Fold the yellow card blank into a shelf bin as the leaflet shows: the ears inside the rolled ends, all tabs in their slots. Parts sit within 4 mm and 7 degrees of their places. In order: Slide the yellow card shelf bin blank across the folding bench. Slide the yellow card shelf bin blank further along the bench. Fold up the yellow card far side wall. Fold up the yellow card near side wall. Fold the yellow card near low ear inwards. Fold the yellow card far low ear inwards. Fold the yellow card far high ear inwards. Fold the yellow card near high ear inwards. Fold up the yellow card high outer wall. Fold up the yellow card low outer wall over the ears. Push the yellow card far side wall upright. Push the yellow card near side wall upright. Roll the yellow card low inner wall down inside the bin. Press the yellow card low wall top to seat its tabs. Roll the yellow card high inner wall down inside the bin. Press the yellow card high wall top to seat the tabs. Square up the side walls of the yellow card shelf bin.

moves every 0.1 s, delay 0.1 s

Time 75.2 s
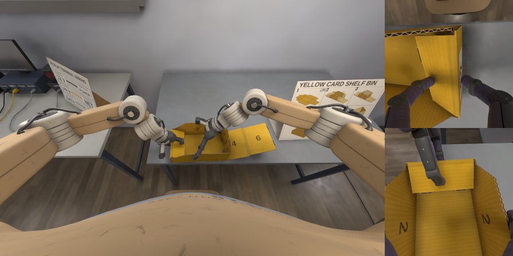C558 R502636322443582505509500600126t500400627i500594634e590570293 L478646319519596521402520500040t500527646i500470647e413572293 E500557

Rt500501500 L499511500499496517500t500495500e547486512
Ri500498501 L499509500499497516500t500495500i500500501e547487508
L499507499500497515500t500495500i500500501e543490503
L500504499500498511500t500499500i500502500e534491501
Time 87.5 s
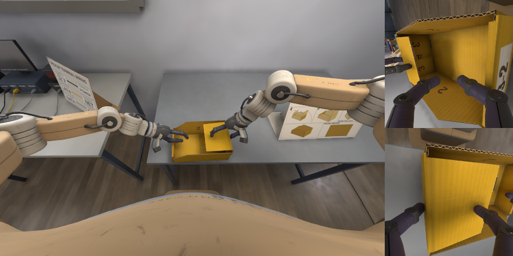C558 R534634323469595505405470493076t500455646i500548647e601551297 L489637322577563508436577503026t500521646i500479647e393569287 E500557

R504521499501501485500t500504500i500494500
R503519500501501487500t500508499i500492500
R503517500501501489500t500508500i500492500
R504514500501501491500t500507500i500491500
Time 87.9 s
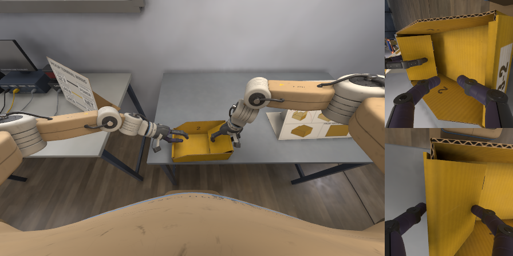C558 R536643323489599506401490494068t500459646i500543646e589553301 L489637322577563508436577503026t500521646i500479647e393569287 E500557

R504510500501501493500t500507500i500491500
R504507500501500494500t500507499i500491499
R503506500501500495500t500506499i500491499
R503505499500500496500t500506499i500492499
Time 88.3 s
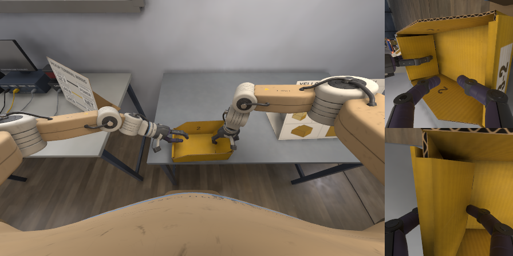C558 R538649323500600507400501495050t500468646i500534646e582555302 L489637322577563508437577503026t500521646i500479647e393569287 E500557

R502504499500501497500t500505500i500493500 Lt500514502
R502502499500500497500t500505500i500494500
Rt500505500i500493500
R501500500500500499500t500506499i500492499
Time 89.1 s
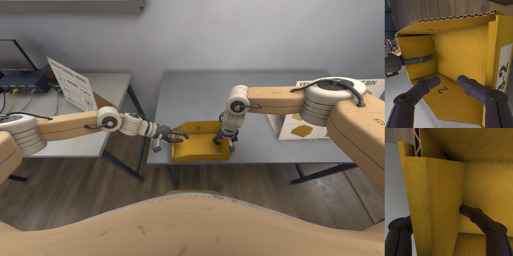C558 R539651323506600507400507495026t500480645i500523646e578556303 L489637322577563508437577503026t500521646i500479647e393569287 E500557

R505499499499499514500t500509497i500484495
R506498499499499517500t500509497i500482494
R505498500499499515500t500508497i500480493
Rt500509497i500479492
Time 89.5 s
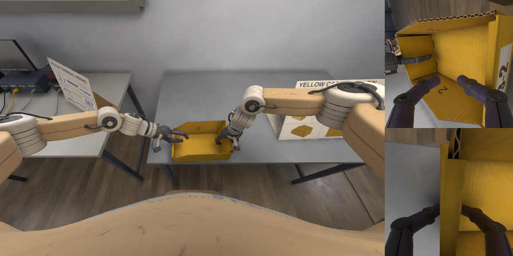C558 R540650323490599506401490494023t500483644i500523646e591557300 L489637322577563508437577503026t500521646i500479647e393569287 E500557

R502498500500500503500t500509497i500478492
Rt500510497i500478491
Rt500511497i500478491 Lt500515502
R500499499t500512496i500478491
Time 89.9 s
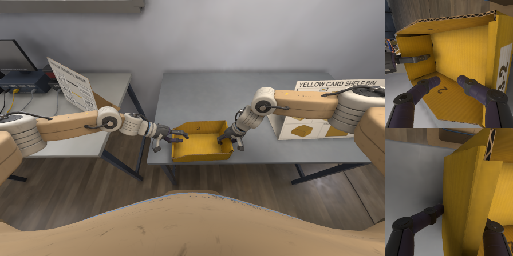C558 R541650323483598506402483494015t500486643i500518645e596558298 L489637322577563508437577503026t500521646i500479647e393569287 E500557

Rt500513495i500478490
Rt500515494i500479490
Rt500516493i500482491
R497498499500500497500t500517493i500480491
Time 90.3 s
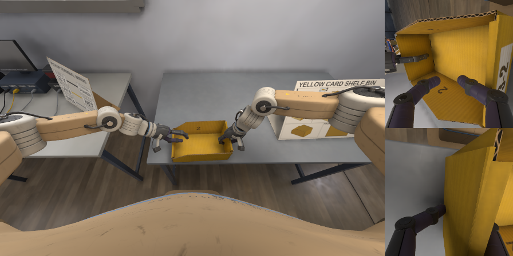C558 R541650323483598506402483494004t500489644i500510643e596558297 L488637322577563508436577503027t500522646i500479647e393569287 E500557

R496498499501500491500t500517492i500479489e477494510
R495498499501501485500t500518491i500477488
R495498500501501483500
Rt500520490i500476487
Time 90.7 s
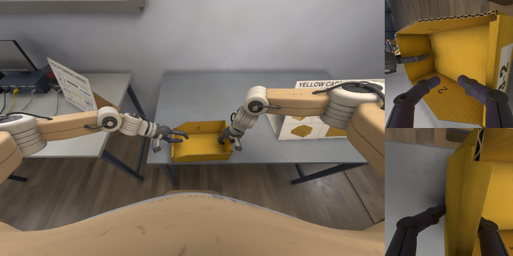C558 R541651323494600506400494495003t500489644i500509644e588556301 L488637322577563508436577503027t500522646i500479647e393569287 E500557

R498498499500500503500t500521488i500476486 Lt500513502
R500499499500499513500 L499510498
R501499499499499517500t500523487i500475485
R500498500499499514500t500524486i500474484
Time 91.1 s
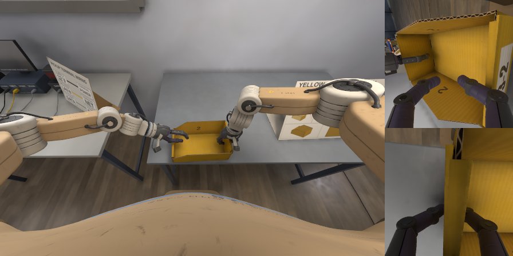C558 R541651323495600507400495495003t500489644i500509644e588556301 L489637322577563508437577503027t500522646i500479647e393569287 E500557

R499498500500499508500i500472483
Rt500524486i500470482 Lt500513501
Rt500525485i500469480
hold
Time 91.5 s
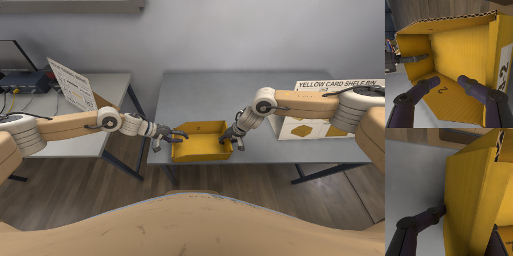C558 R541651323482598506402483494003t500490644i500509644e596557298 L488637322577563508436577503027t500522646i500479647e393569287 E500557

Rt500526484i500467478 Lt500513502
hold
Rt500514493i500482491
Rt500499500i500499500
Ri500501500
hold
Rt500500499i500502500
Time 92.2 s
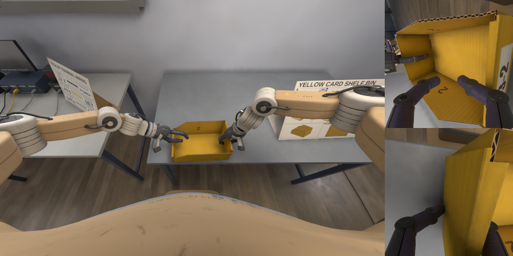C558 R541650323482598506402482494007t500487645i500511645e596557298 L489637322577563508436577503027t500522646i500479647e393569287 E500557

Rt500498500i500503500 Lt500513503
R499499499t500494501i500507501
Rt500492501i500507501
Rt500493501i500506501 Lt500512502
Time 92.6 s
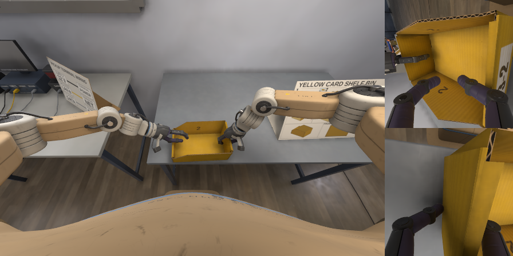C558 R541650323482598506402482494016t500482645i500516645e596557298 L489637322577563508436577503027t500522647i500479647e393569287 E500557

Rt500497501i500504501
R500500498497500498500
R500501496493500495500t500501500
R500501495489500492500
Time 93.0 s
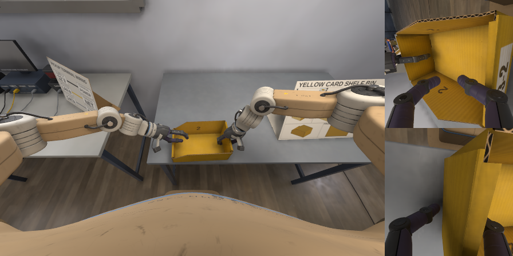C558 R541651323484599503401484494026t500478646i500520646e595557298 L488637322577563508436577503027t500522647i500479647e393569287 E500557

R500501494488500491500
R500500493487499491500 Lt500512501
R500499493488499491500
R499501495490500493500e464495506
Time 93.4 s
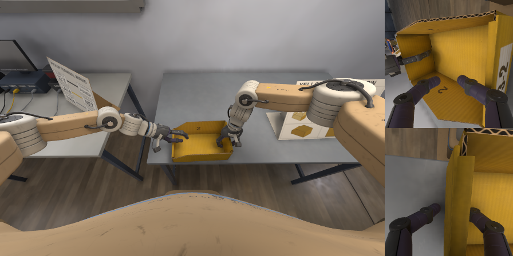C558 R541651320496599485400495495025t500478646i500520646e583556302 L489637322577563508436577503026t500521646i500479647e393569287 E500557

R500506497495500496500e477497503
R500509499
R501511499
R501511499
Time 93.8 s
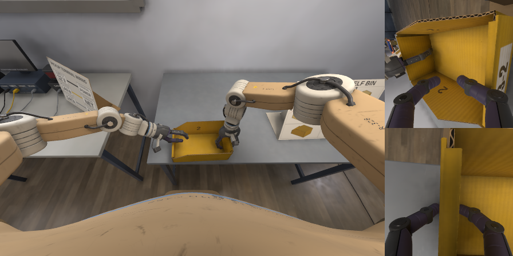C558 R541653319501598479400500495025t500478646i500520646e573555303 L489637322577563508437577503026t500521646i500479647e393569287 E500557

R502510498 Lt500513502
hold
hold
hold
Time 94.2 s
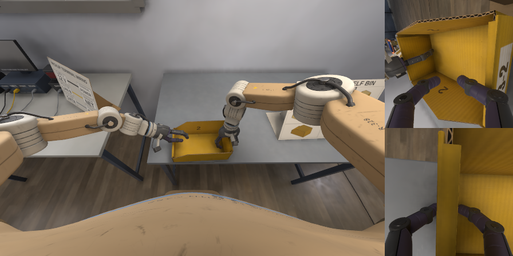C558 R541654320501598482400500495025t500478646i500520646e573556304 L489637322577563508437577504026t500521646i500479647e394569287 E500557

hold
Lt500513502
Rt500498500i500503500
R502496496
R502477496i500502500e505482504
R501460497e509468506 L500496497t500514502
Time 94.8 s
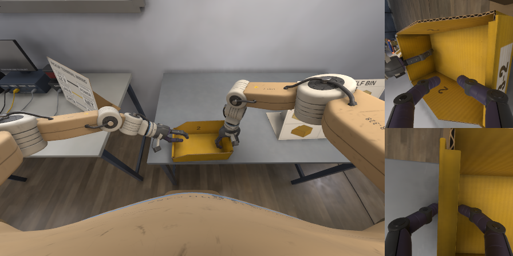C558 R541652319501598480400500495029t500477646i500523646e574555303 L489637322577563508437577503026t500521646i500479647e393569287 E500557

R501452498e509460506 L499477498
R501451498e507458503 L500465510499500500500t500509501
R500452496e505462501 L501466526499500507500t500493499
R500459484500501504500e521472497 L505472539499500511500t500488499
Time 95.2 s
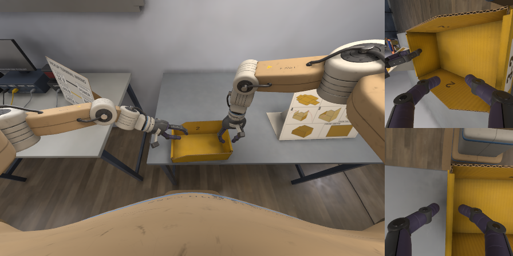C558 R541632318501598480400500495030t500477646i500523646e578540304 L488628324576565508435576502039t500534648i500479647e392565287 E500557

R500472467501501509500e540488492 L509480543499499512500t500489499
R495481456502502513500e546497488 L516489543499499513500t500494499
R486489453503502514500 L522499540499499514500
R476499457503502514500 L528511533499499514500
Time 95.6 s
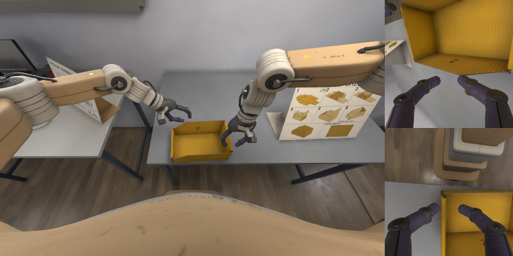C558 R539621305488598483401487497030t500477646i500523646e592532301 L492622342564577506423564500027t500522646i500479647e406553299 E500557

R468507463502502514500 L531522524499499513500
R464516474502502514500 L530530508499499513500
R461524483502502514500 L527534495500499514500
R462529495503502514500 L518525490500499510500
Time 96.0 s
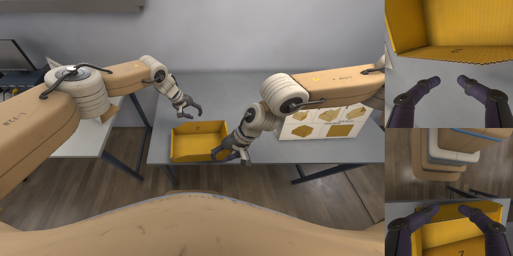C558 R525626292469594487405468499030t500477646i500523646e597540299 L504632350548588504412548498026t500522646i500479647e439550303 E500557

R465532505503502514500 L507511493501499505500
R475525512503501511500 L500503491
R488511516 L498500485
R496502517 L498499482
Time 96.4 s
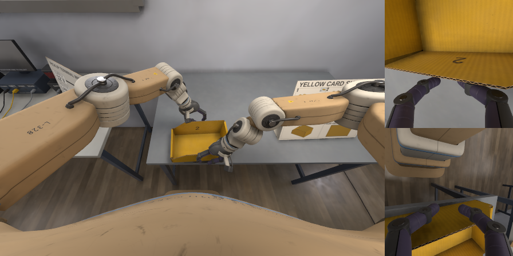C558 R512636295454588491412453499030t500477646i500523646e595554298 L507637348542591505409542497026t500522646i500479647e452553299 E500557

R499500516 L499498481
R500499511 L500498485
hold
L500499495
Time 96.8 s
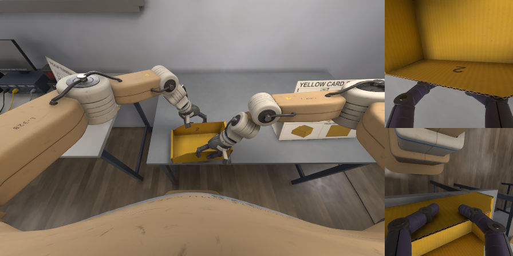C558 R512637300453588491412453499030t500476646i500523646e595554298 L508637342542591506409542497026t500522646i500479647e442554301 E500557

hold
Li500500499
hold
Rt500497500i500503500 Lt500502499i500498499
R499498495t500483500i500517500 L500498503t500516500i500484500
R500495486t500468499i500533499 L499496512t500531499i500468499
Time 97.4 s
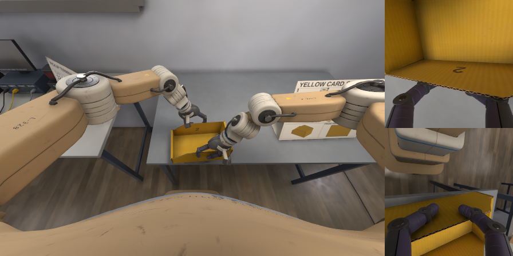C558 R512637300453588492412453499032t500475646i500524646e595554298 L507637342542591505409542497028t500523646i500479646e442554301 E500557

R511483484503501500500t500460497i500540498 L491485513502500499500t500538498i500456497
R525469490507502501500t500479499i500523499 L479471505505499499500t500523499i500474499
R535464498510502501500t500495501i500507500 L467466498507498499500t500508500i500490500
R542469503511502500500t500504501 L460469494508498498500i500501501
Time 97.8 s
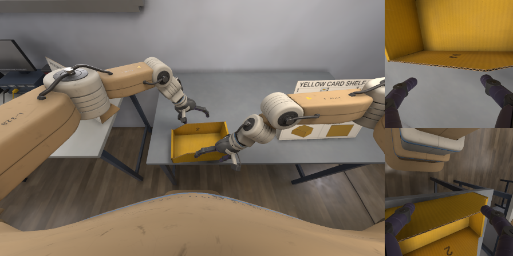C558 R519628296452588499412452498107t500437645i500561646e602551295 L502630347542590509410543498104t500560645i500440645e438551303 E500557

R548474507511502501500 L457475490507499498500
R550480509510502501500 L457481488506499498500
R551485510510502501500i500499500 L457485488506499499500
R552488511511502501500 L454487487507499499500
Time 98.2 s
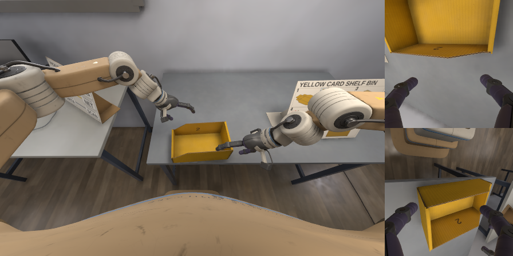C558 R540618300451586514413452493101t500441646i500559647e622544281 L484620344544587520411545500101t500559646i500441646e411549302 E500557

R551491512511502500500 L454490486507499498500
R551493512511502500500 L454492486506499498500
R536495509508502500500 L455493487506499499500
R516497504 L454495486506499499500
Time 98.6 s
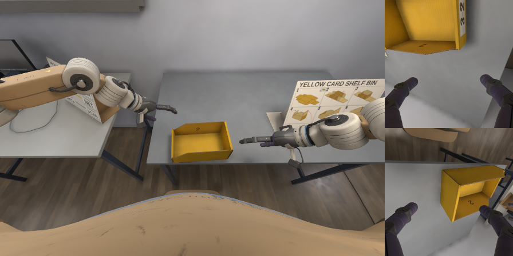C558 R561615306451582529413453488100t500441646i500558647e638541258 L465616339545584530412546503101t500559646i500441646e389549292 E500557

L466496490505499499500
L485498495
hold
L501499499
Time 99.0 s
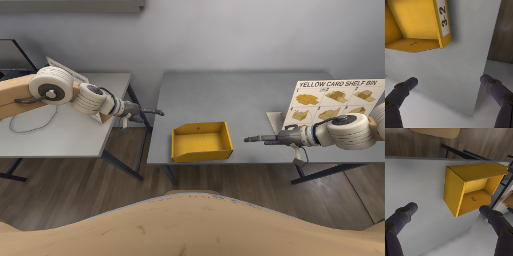C558 R563615307451582530413453487100t500441646i500558647e640541254 L454615336545582535412547505101t500559646i500441646e378549282 E500557

hold
hold
hold
L499499499
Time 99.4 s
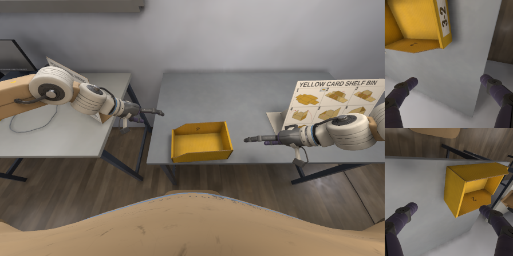C558 R563615306451582530413453487100t500441646i500558647e639541253 L454615336545582535412547505101t500559646i500441646e377549282 E500557

hold
R500499499
hold
L499498499
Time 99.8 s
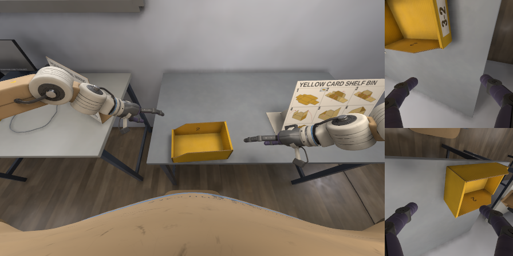C558 R563615306451582530413453487100t500441646i500558647e639541253 L454615336545582535412547505101t500559646i500441646e377549282 E500557

hold
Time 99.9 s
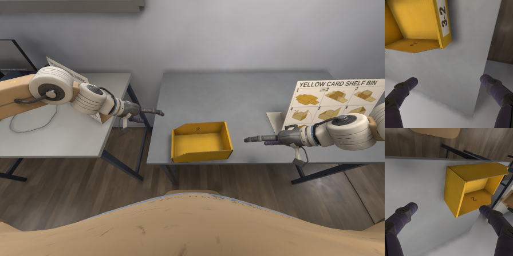C558 R563615306451582530413453487100t500441646i500558647e639541253 L454615336545582535412547505101t500559646i500441646e377549282 E500557

hold
L500499499
done
